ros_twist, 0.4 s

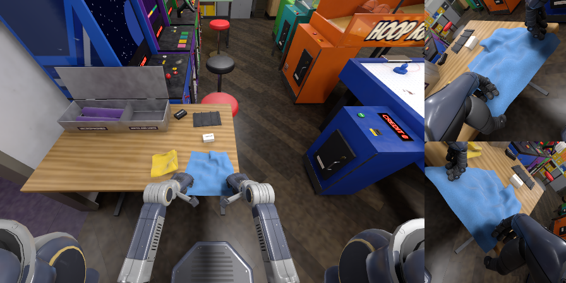R 371 -91 17, -4 -2 -100, 94 35 -4, 41, tips 15 19 124, 21 75 126, 4 75 125, -12 75 122, -28 76 109. L 373 111 17, -4 1 -100, -94 34 5, 41, tips 15 -19 124, 21 -74 125, 4 -75 125, -13 -75 121, -27 -77 109. Base. Head 0 52. Camera 105 0 710, 62 0 -79, 0 -100 0

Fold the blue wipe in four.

right_twist: {linear: {x: -0.002, y: 0.005, z: 0.025}, angular: {x: 0.00, y: -0.01, z: 0.00}}
right_gripper: {position: 0.059}
right_thumb: {thumb_x: 0.000, thumb_y: -0.017, thumb_z: 0.000}
right_index: {index_x: 0.000, index_y: 0.028, index_z: 0.001}
right_middle: {middle_x: 0.000, middle_y: 0.029, middle_z: -0.001}
right_ring: {ring_x: 0.000, ring_y: 0.020, ring_z: 0.000}
right_little: {little_x: 0.000, little_y: 0.018, little_z: 0.000}
left_twist: {linear: {x: -0.004, y: 0.002, z: 0.023}, angular: {x: 0.00, y: -0.01, z: 0.00}}
left_gripper: {position: 0.057}
left_thumb: {thumb_x: 0.000, thumb_y: 0.017, thumb_z: 0.000}
left_index: {index_x: 0.000, index_y: -0.020, index_z: 0.000}
left_middle: {middle_x: 0.000, middle_y: -0.025, middle_z: -0.001}
left_ring: {ring_x: 0.000, ring_y: -0.017, ring_z: 0.000}
left_little: {little_x: 0.000, little_y: -0.020, little_z: 0.000}
cmd_vel: {linear: {x: 0.000, y: 0.000}, angular: {z: 0.000}}
head: {pan: 0.00, tilt: 0.00}
